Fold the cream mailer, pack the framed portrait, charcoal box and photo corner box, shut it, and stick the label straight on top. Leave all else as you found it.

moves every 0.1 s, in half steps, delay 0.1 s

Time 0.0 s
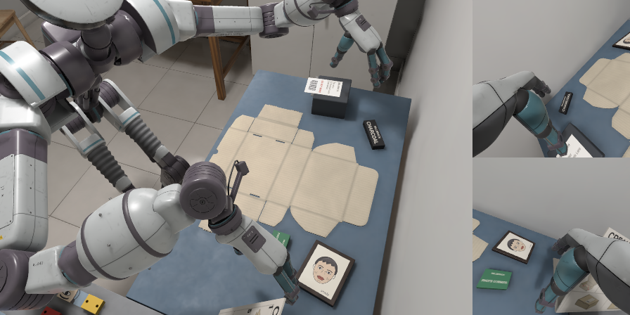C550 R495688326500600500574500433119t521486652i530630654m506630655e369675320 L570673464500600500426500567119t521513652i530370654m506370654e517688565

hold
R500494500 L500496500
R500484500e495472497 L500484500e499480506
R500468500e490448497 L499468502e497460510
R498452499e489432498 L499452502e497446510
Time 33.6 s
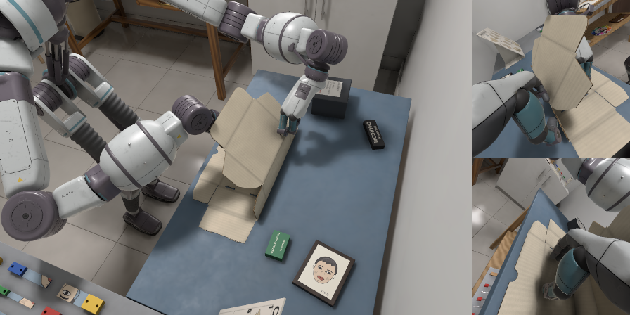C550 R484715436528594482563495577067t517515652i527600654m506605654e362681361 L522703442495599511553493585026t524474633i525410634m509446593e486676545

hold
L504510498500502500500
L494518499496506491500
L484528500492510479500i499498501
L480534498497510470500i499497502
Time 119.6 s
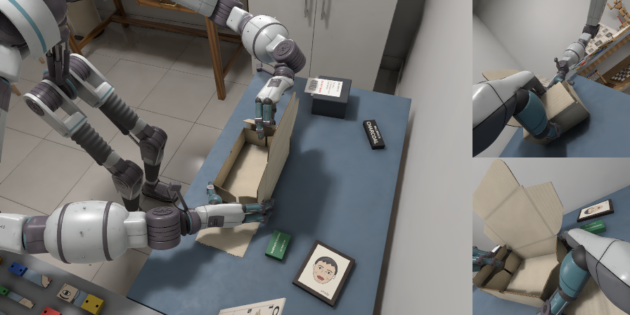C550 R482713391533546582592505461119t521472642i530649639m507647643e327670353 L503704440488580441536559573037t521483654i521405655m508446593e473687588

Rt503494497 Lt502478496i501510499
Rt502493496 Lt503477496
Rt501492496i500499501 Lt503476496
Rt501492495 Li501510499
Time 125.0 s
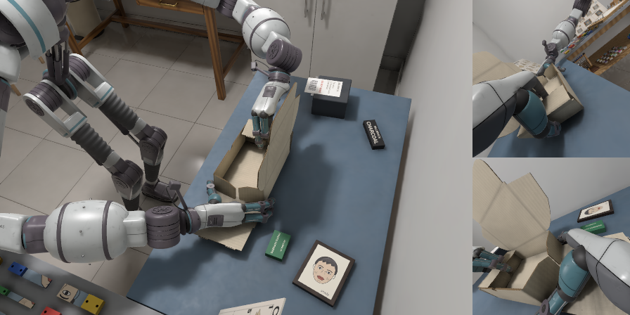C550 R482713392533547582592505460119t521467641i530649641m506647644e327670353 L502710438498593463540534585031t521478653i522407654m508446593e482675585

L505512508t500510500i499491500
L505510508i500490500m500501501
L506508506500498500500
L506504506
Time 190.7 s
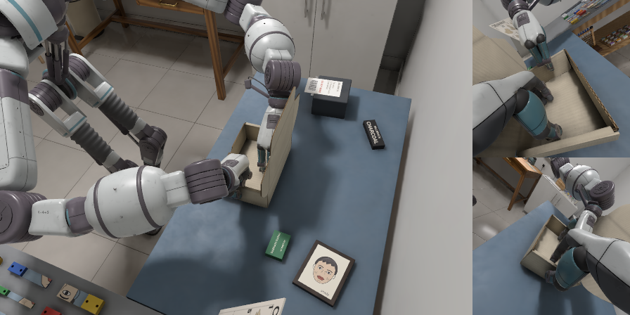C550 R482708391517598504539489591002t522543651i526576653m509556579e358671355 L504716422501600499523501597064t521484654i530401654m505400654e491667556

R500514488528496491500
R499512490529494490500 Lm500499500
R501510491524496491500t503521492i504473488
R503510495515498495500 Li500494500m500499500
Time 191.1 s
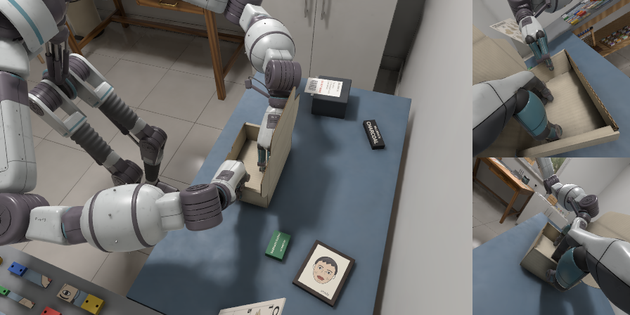C550 R481708390523594523535470589000t521546650i524577654m509556579e354675357 L504716422501600499523501597064t522485653i530401655m506400655e491667557

hold
Li500493500m500499500
hold
Rt503519493i505471488 Lt502496500
R506506497
Lm500499501
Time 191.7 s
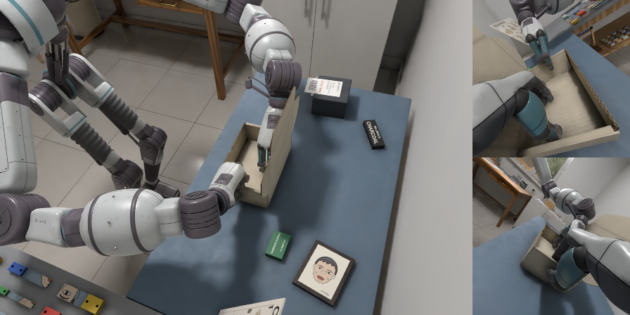C550 R481708390525593526535467588000t521546650i524577654m509556578e353677358 L504716422500600499523501597064t522484653i530400654m506400654e491667557

R505504499
R504502498
Li499493501
hold
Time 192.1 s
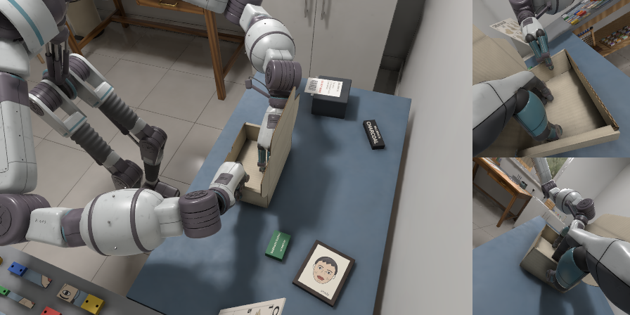C550 R481708390525593526535466588000t521545650i524575654m509556578e353677358 L504716422500600499523501597064t522485653i530400654m506400654e491667557

hold
hold
Lm500498500
Lt501496501i499492500
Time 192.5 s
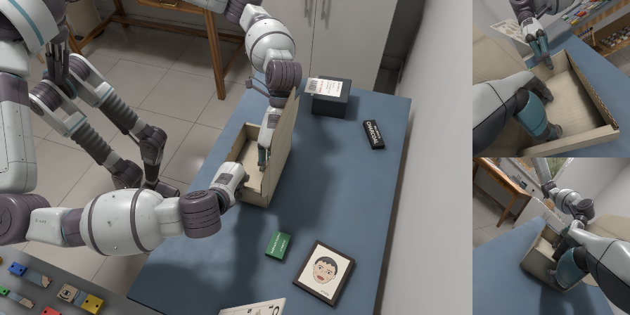C550 R481708390525593526535466588000t521545650i524574653m509556578e353677358 L504716422500600498523502597064t522484653i530400655m506400655e491667557

hold
Rt503524492i505472488
Lt502496501
R504504498
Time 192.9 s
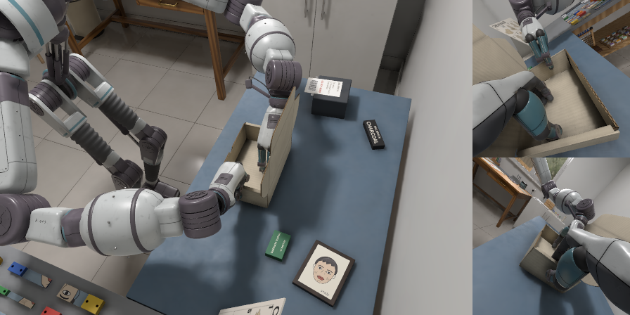C550 R481708390525593526535466588000t522546651i525573653m509556578e353677358 L504716422500600499523501597064t522484653i530400655m506399654e491667557

Lm500499501
hold
Rt502521492i503477489
R505512499503498499500t501515495i501483493 Li499492500
R505520499505496499500t501510497i501488495 Lt501496500
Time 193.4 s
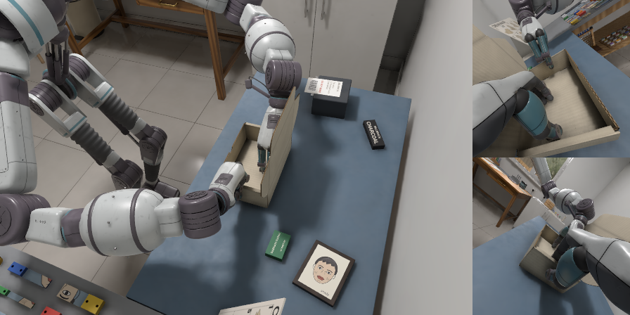C550 R481708390525593526535466588000t522546651i525570653m509556578e353677357 L504716422501600499523501597065t522484654i530399655m506399654e491667556

R506528497506496497500t501507498i502491496
R506534497506498497500t501504499i502492497 Li500493501
R507536500t500502500i501493498
R507536500501500503500t501501500i501494498
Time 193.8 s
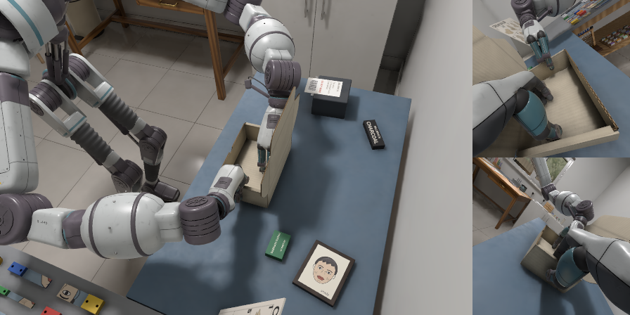C550 R481710390527592530532462587000t521546651i525572653m509556578e353679359 L504716422501600499523501597065t522484653i529399655m506399655e491667557

R507530500497500505500i500496499 Lm501500500
R507534500495500504500t501502500 Li500494500
R507540500495500504500t501503500i500498500
R507544500495500504500 Lt502497500i501495500
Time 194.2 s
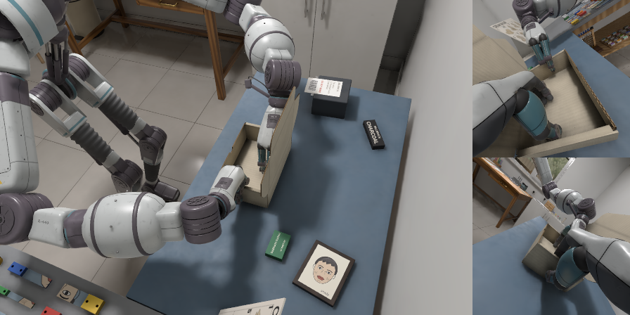C550 R481711390526592528533464588000t521544652i525571653m509556577e353679359 L504716423501600498523501597065t521484653i529398655m506399655e491667557

R507550500496500507500t501503499i500499500
R507552500496500507500 Lm499500500
R507554500t501505499i501496499
R507556500 Li501496500
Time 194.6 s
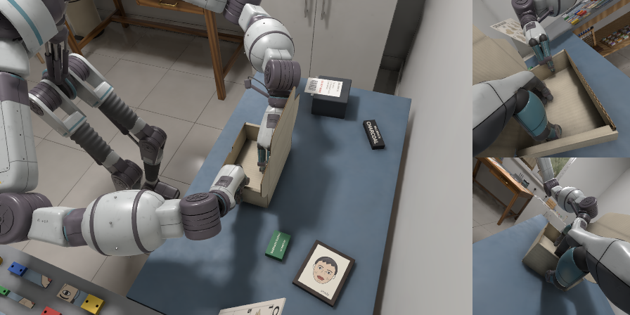C550 R482711390527593524533467589000t522544652i524572653m509557576e353679359 L504716423501600498523502597065t521484653i529398655m506399655e491667557

R507558500i500497499 L501556498
Lt503498501i502497500m500501500
hold
hold
hold
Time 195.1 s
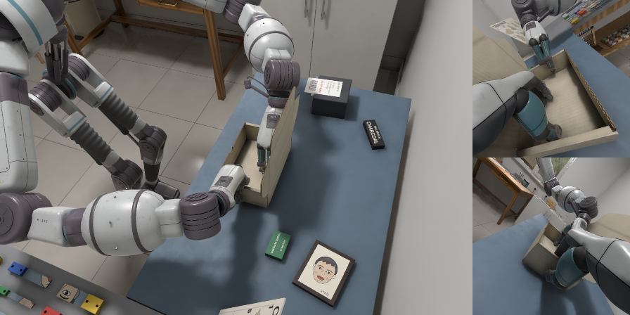C550 R482711390527593524533467589000t522544652i524571653m509557576e353679359 L504716422501600499522501597065t521484653i530398654m506399654e491667556

R505544499t500503499m500499502 Li501498501
R504530498t500501500i500499500m500500501
R505516496t500499500i500501500
R505500496499500506500i500500499 Lt503497501i501498500
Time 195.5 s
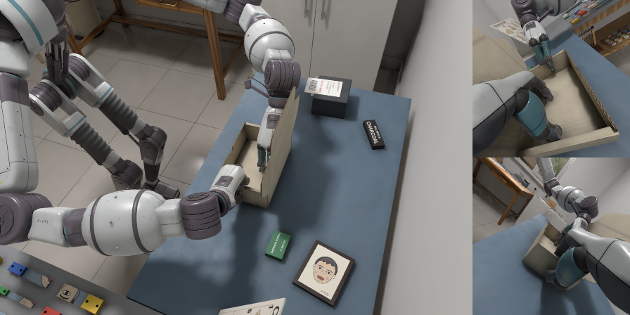C550 R481711390526594524533468589000t521544652i524572654m509557576e353679359 L504716422501600499522501597065t521485653i530399655m506400654e491667557

R504476498491502511500i500500499 Li501498500
R504452500481504517500i500499500 Lm500499500
R503442502474504517500t500498500i499502501m500500501 L500554504t502496501i500498501
R505448503472504516500t500494500i499506500m500499502
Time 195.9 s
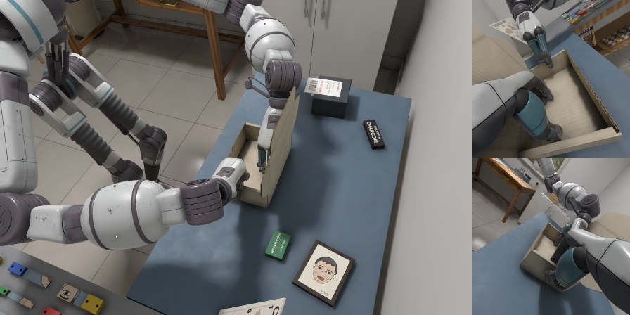C550 R481704390519597516537478590002t521543652i524573654m509557577e355675356 L504716422501600499523501597065t522485654i531399654m506400654e491667556

R505452503472504516500t500489501i498511501m500499504 Li500499501
R508456502474504513500t500487501i498513501m500499507 Lt502496500
R507474500483502509500t500487501i498513501m500498510 Li499499500
R505494499t500487500i499512500m499498509
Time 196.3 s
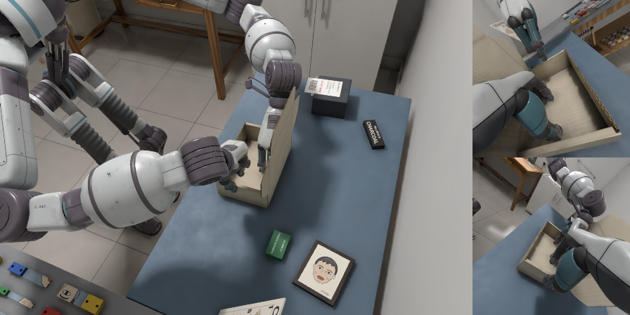C550 R481694391510599496541499591020t521531653i522586655m509555583e361666353 L504716422500600499523501597066t522485654i531399655m506399654e491667556

Rt500488500i499512500m499500507
Rt500488500i500512500m500500504 Lt502495500
Rt500490500i500510500
Ri500505500m500500501
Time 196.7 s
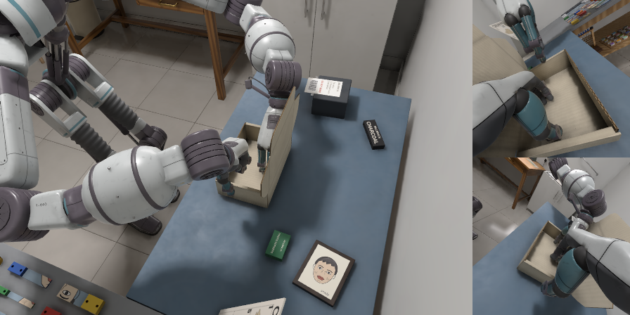C550 R480693391509599495541501591042t521515653i521602655m509554592e362665352 L504716422500600499523501597066t522486653i530399654m506400654e491667556

hold
R506508497
Rt500499500 Lt501494500
Li499500500
R506508497
Li499500501
Li499501501m500500501
Rt500499500i500502500m500500501 Lt502493501
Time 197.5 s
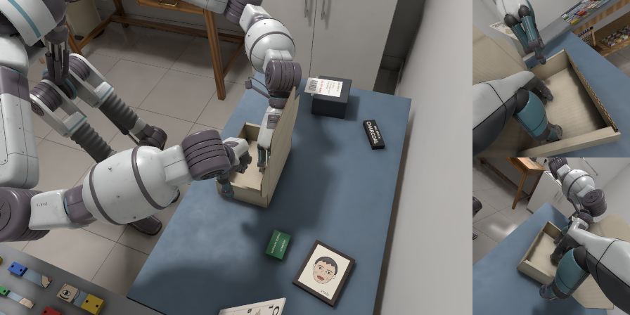C550 R481694391509599495541501591049t521511653i521605655m508554593e362665352 L504716422500600499523501597066t522486653i530399654m506399654e491667556

Rt500494501i502508501m499501514
Rt500486501i505515501m498514539
Rt500481499i507519499m498549555
Rt500483498i506513499m498565544 Lt502492500
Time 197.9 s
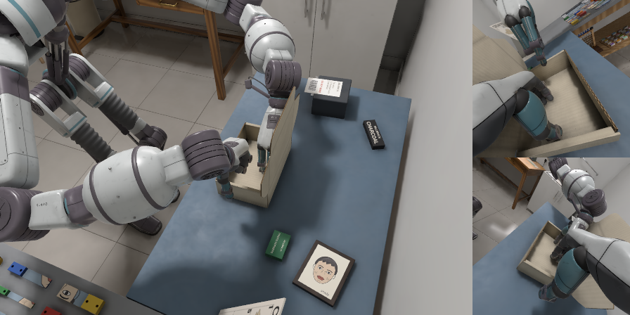C550 R481694391509599495541501591062t521503654i524615656m507556612e362665352 L504716422500600499523501597066t521486654i530399655m506400655e491667556

Ri504508498m500551518
Rm500527501
Rm500514499
Rm500509500
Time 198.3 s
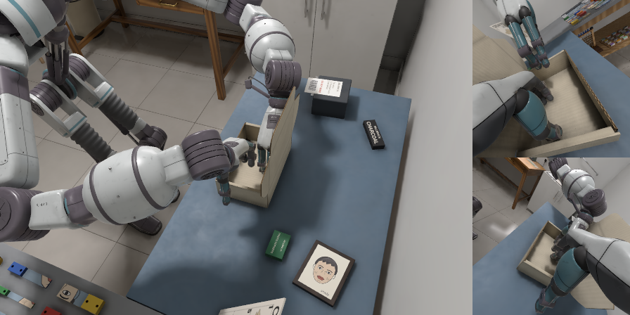C550 R481694391509599495541501591118t521487652i530628654m506622654e362665352 L504716422500600499523501597065t521485653i530399655m506400655e491667556

Lt502492500i500501500
Lm501500500
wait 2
Li499501500
hold
Lt502491500
Li499502500
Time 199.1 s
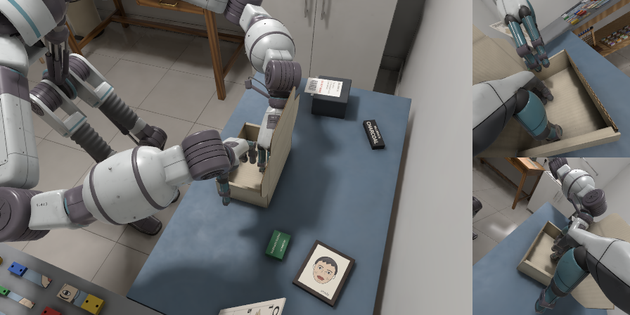C550 R481694391509599495541501591119t521486652i530628654m506630654e362665352 L504716422501600499523501597066t522485653i530399654m506399654e491667556

hold
Lm499500500
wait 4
Li500503500
hold
hold
hold
Lm500500501
hold
Lt503490500i500503501
Lm500499501
hold
Lt502490499i500503500
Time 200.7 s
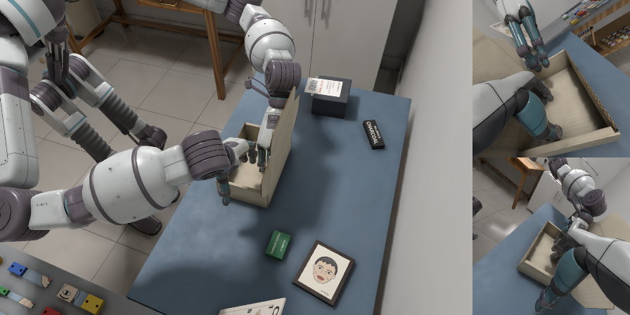C550 R481694391509599495541501591119t521486652i530628654m506630654e362665352 L504716422501600499523501597065t522485653i530399655m506400655e491667556

hold
hold
Li500504500m500499500
Lt502489500
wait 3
R501502482503506502500t500508501i500497500m500496500e490490494 Lt502488500
R497498470507512504500t500511501i500493500m500493500
R496496460510518503500t500512501i500492500m500490500
